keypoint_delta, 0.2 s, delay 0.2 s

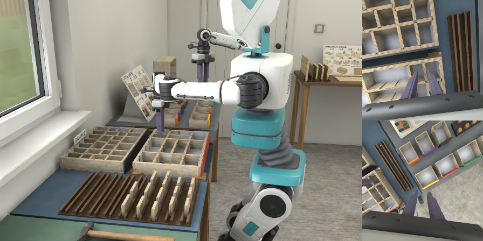R 117 427 1895, 0 100 0, 73 0 68, 30. L -98 601 1640, 0 100 0, 18 0 98, 30. Base. Camera 666, 0 32 95, 100 0 0

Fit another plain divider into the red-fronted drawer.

R500500500 L487486412513500495487500503 B500500500
